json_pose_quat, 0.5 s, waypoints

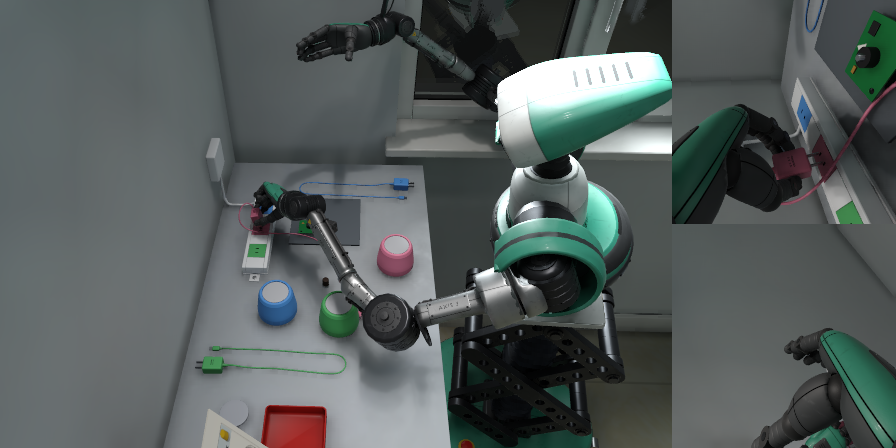R 552 -211 1289, 21 98 -4, 98 -21 0, 96, tips 15 -12 123, 21 106 124, 4 106 125, -13 107 122, -28 104 102. L 689 -36 924, 72 9 -69, -19 98 -6, 25, tips 15 -27 124, 23 -66 125, 6 -68 125, -10 -43 56, -22 -42 51. Base. Camera 275 967 1962, 15 -69 -71, -98 -20 -1
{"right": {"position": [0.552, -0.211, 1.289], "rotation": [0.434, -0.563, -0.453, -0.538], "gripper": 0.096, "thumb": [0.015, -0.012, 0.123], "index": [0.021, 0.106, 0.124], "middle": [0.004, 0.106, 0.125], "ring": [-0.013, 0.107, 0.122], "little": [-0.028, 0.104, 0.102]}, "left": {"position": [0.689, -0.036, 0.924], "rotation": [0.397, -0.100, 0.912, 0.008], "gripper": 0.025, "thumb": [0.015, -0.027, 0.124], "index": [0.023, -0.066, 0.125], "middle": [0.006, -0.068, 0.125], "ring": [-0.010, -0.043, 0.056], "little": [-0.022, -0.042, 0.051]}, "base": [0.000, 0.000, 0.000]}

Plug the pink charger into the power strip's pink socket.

{"right": {"position": [0.551, -0.211, 1.289]}, "left": {"position": [0.689, -0.037, 0.921], "rotation": [0.402, -0.095, 0.911, 0.014], "gripper": 0.010, "thumb": [0.018, -0.051, 0.117], "index": [0.021, -0.047, 0.119], "middle": [0.007, -0.063, 0.124], "ring": [-0.011, -0.043, 0.055], "little": [-0.021, -0.041, 0.051]}}
